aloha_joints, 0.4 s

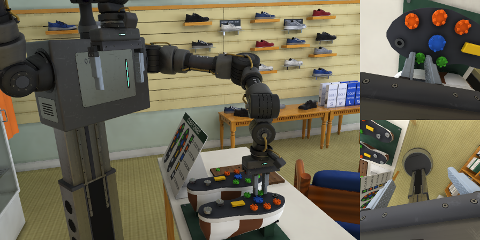R joints 161 14 -129 125 -36 47 -159, 363 -126 1356, 0 0 -100, 0 -100 0, 110. L joints 84 25 -109 80 -67 -2 106, 565 236 953, 0 0 -100, -63 -78 0, 21. Torso joints 891. Base. Camera 908 -529 1442, -64 72 -28, 76 65 -5
[1.463, 0.443, -1.908, 1.389, -1.178, -0.031, 1.847, 0.19, 2.804, 0.243, -2.249, 2.186, -0.626, 0.819, -2.784, 1.00, 0.891, 0.000, 0.000, 0.000]

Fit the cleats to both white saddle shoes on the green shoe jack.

[1.464, 0.447, -1.905, 1.405, -1.180, -0.040, 1.858, 0.33, 2.808, 0.245, -2.248, 2.187, -0.626, 0.822, -2.783, 1.00, 0.891, 0.000, 0.000, 0.000]
